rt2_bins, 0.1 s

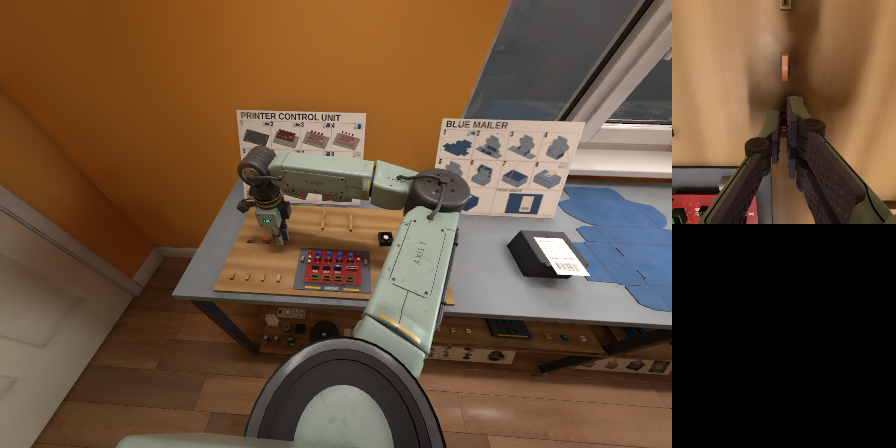R 640 199 39, 0 0 -100, 100 1 0, 4. Base. Head 4 48. Camera 235 5 567, 67 5 -74, 7 -100 0

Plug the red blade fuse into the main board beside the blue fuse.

0 128 128 134 128 128 128 255 128 128 128 128 128
